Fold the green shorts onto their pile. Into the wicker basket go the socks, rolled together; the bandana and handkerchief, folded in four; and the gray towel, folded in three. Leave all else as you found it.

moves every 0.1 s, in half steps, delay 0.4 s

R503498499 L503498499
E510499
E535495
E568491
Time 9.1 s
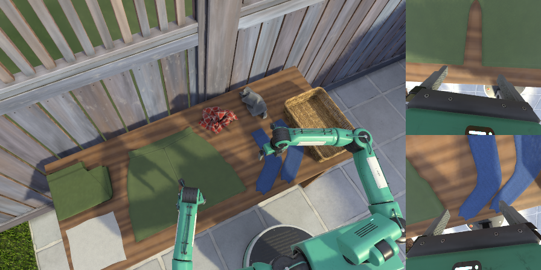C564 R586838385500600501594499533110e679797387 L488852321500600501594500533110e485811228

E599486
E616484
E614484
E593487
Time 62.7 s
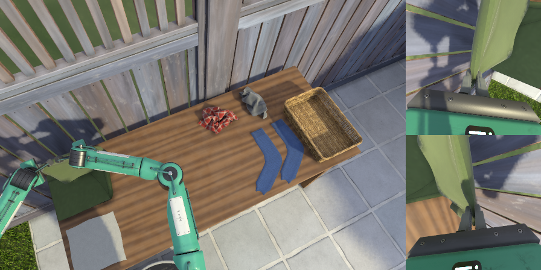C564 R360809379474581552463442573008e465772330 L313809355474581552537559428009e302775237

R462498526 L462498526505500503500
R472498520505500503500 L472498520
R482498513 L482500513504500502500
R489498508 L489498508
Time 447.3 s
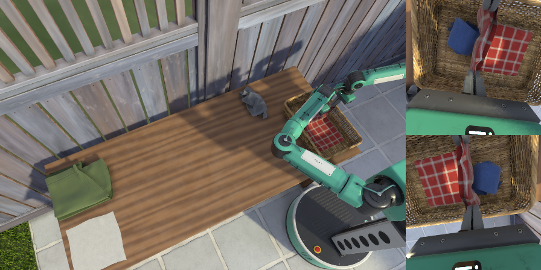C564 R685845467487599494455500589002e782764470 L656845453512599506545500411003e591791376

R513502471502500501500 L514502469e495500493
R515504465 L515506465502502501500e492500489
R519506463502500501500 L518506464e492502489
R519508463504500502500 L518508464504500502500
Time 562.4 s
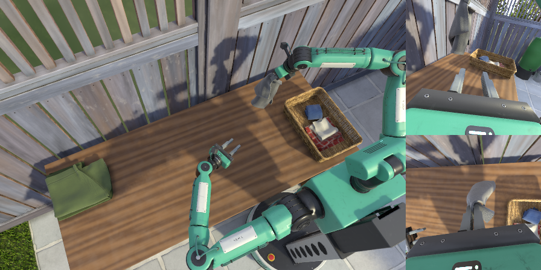C564 R581770455470593523579511561004e691718435 L540811389568515571572500431036e501792258

R502450456e493478479
R502452456e493478479
R502452456e493480479
R501454458e493482479
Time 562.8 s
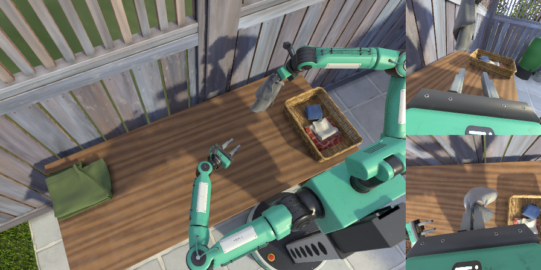C564 R581761447470593523579510561004e691714431 L540811389568515571572500431036e501792258

R503458463e492484480
R502468470e492488485
R503478481e494492490
hold
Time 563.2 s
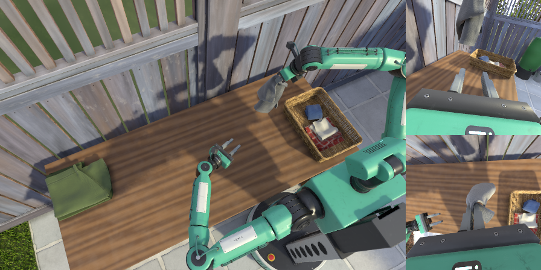C564 R580750437470593523579510561004e691708425 L540811389568515571572500431036e501792258

R504496497
hold
hold
hold
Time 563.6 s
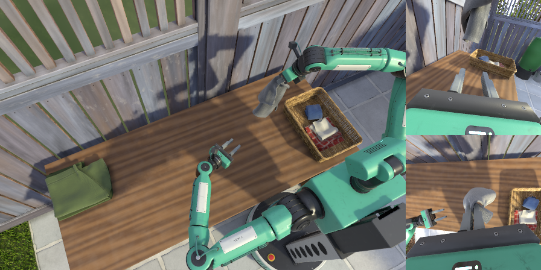C564 R580745432470593523579510561004e690706423 L540811389568515571572500431036e501792258

hold
hold
hold
hold
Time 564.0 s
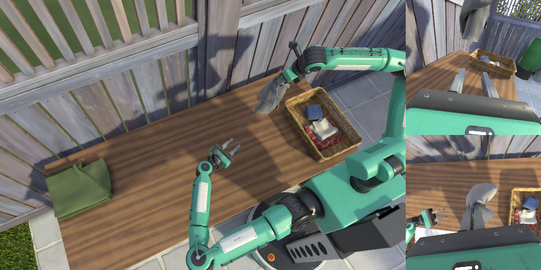C564 R580745432470593523579510561004e690705422 L540811389568515571572500431036e501792258

hold
hold
hold
hold
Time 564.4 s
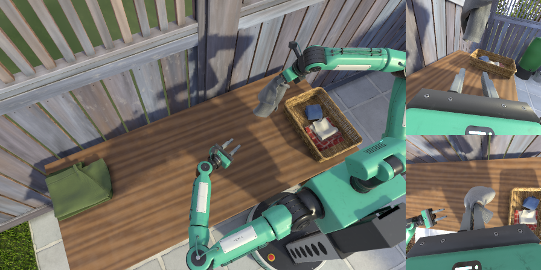C564 R580745432470593523579510561004e690705422 L540811389568515571572500431036e501792258

hold
hold
hold
hold
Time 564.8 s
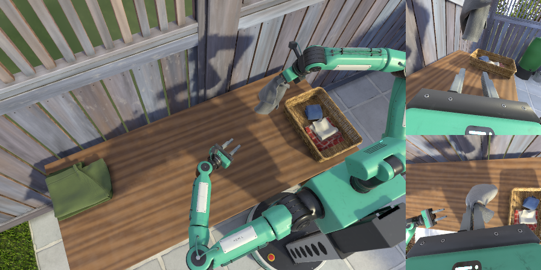C564 R580745432470593523579510561004e690705422 L540811389568515571572500431036e501792258

hold
hold
hold
hold
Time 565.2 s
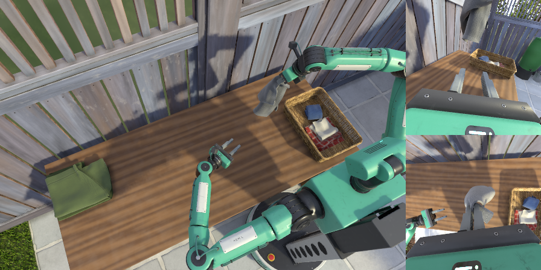C564 R580745432470593523579510561004e690705422 L540811389568515571572500431036e501792258

hold
hold
hold
hold
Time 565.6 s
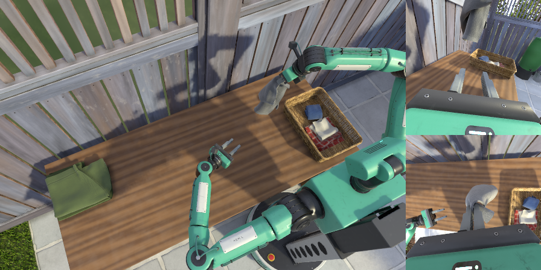C564 R580745432470593523579510561004e690705422 L540811389568515571572500431036e501792258

hold
hold
hold
hold
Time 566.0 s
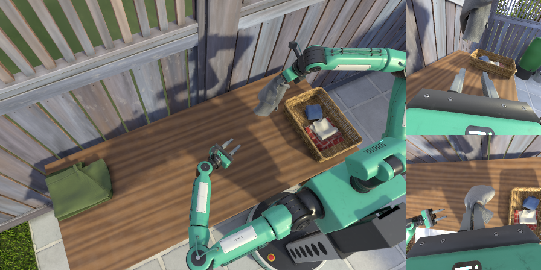C564 R580745432470593523579510561004e690705422 L540811389568515571572500431036e501792258

hold
hold
hold
hold
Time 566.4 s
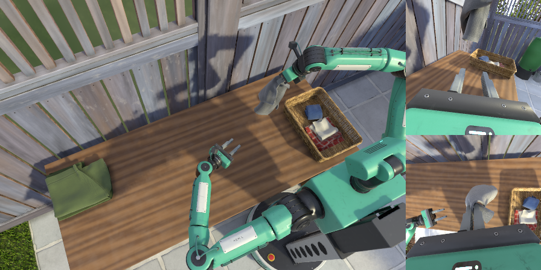C564 R580745432470593523579510561004e690705422 L540811389568515571572500431036e501792258

hold
hold
hold
hold
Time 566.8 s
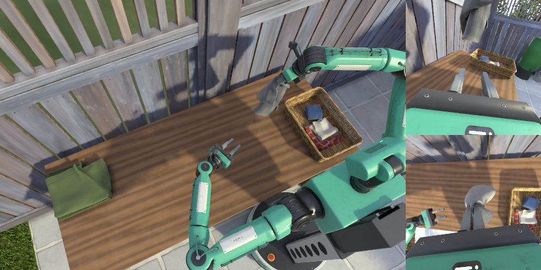C564 R580745432470593523579510561004e690705422 L540811389568515571572500431036e501792258

hold
hold
hold
hold
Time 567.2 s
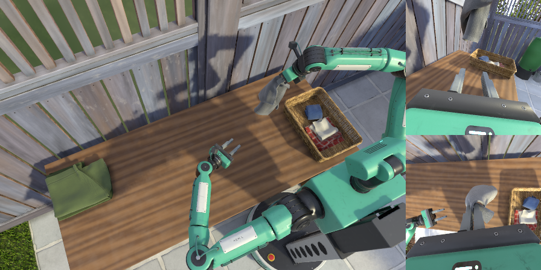C564 R580745432470593523579510561004e690705422 L540811389568515571572500431036e501792258

hold
hold
hold
hold
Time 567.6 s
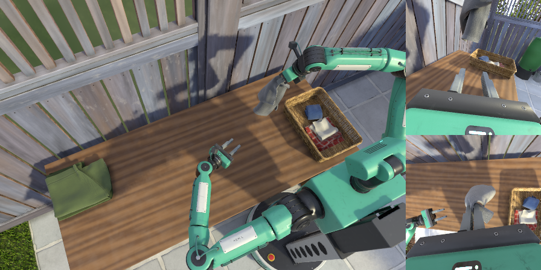C564 R580745432470593523579510561004e690705422 L540811389568515571572500431036e501792258

hold
hold
hold
hold
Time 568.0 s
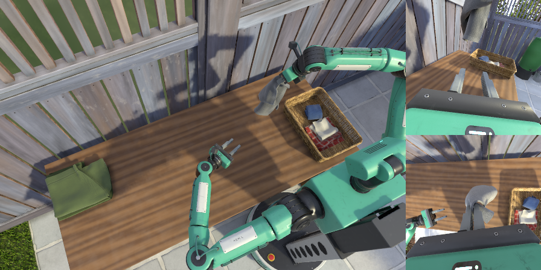C564 R580745432470593523579510561004e690705422 L540811389568515571572500431036e501792258

hold
hold
hold
hold
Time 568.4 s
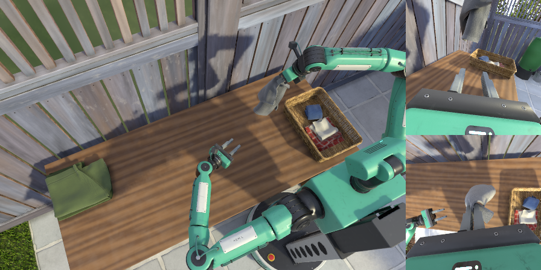C564 R580745432470593523579510561004e690705422 L540811389568515571572500431036e501792258

hold
R504498497499504502500 L505498498
R504498497496510503500 L507498499501498498500e502512501
R504498500496518504500 L512496504503496499500e503520499
R504498500493524505500 L515496505503494499500e504524502
